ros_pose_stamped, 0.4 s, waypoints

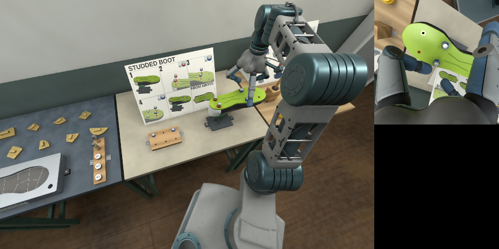R 574 189 1013, 0 0 -100, -41 91 0, 31, tips 0 -25 128, 120 0 142, 0 25 127, -120 0 141. Base. Head 25 57. Camera 3 193 1493, 49 23 -84, 43 -90 0
pose: {position: {x: 0.5739, y: 0.1886, z: 1.0132}, orientation: {x: -0.212, y: 0.977, z: 0.000, w: 0.001}}
gripper: {position: 0.0308}
thumb: {thumb_x: 0.0000, thumb_y: -0.0251, thumb_z: 0.1277}
index: {index_x: 0.1203, index_y: 0.0000, index_z: 0.1415}
middle: {middle_x: 0.0000, middle_y: 0.0247, middle_z: 0.1269}
ring: {ring_x: -0.1201, ring_y: 0.0000, ring_z: 0.1413}
base: {forward: 0.0000, left: 0.0000, turn_left: 0.000}
head: {pan: 0.442, tilt: 1.003}

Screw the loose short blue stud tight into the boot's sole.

pose: {position: {x: 0.5739, y: 0.1888, z: 1.0160}, orientation: {x: -0.213, y: 0.977, z: -0.001, w: 0.000}}
gripper: {position: 0.0324}
thumb: {thumb_x: 0.0000, thumb_y: -0.0257, thumb_z: 0.1272}
index: {index_x: 0.1244, index_y: 0.0000, index_z: 0.1377}
middle: {middle_x: 0.0000, middle_y: 0.0260, middle_z: 0.1282}
ring: {ring_x: -0.1225, ring_y: 0.0000, ring_z: 0.1392}
base: {forward: -0.0001, left: 0.0000, turn_left: 0.001}
